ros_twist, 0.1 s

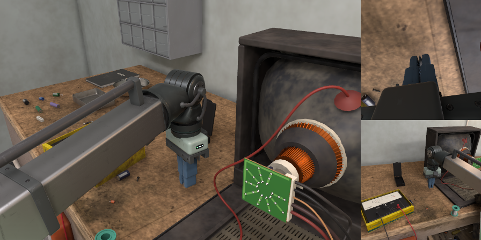R 327 -884 40, 0 0 -100, -100 6 0, 6. Camera -160 -525 479, 73 -52 -43, -59 -80 -4

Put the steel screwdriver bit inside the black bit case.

twist: {linear: {x: 0.086, y: -0.072, z: 0.089}, angular: {x: 0.03, y: 0.02, z: 1.09}}
gripper: {position: 0.004}
